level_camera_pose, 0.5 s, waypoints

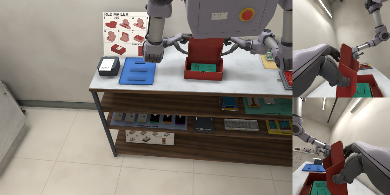R 356 818 1172, -85 53 5, -45 -76 47, 65, tips 16 8 125, 24 88 125, 5 88 125, -11 40 66, -27 38 60. L 187 818 1206, 80 53 -29, -59 76 -26, 66, tips 16 -8 125, 24 -88 125, 5 -88 125, -11 -40 66, -27 -38 59. Base. Camera 987, -6 71 70, 100 9 0
R589705543415553505455424547065t500500500i500500500m500500500r500500500l500500500 L547705551580553471441576474066t500500500i500500500m500500500r500500500l500500500 B500500500

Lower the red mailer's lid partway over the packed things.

R586710535422562504439422513066t500499500 L546710543574562474438578511066t500501500i500501500r500499500
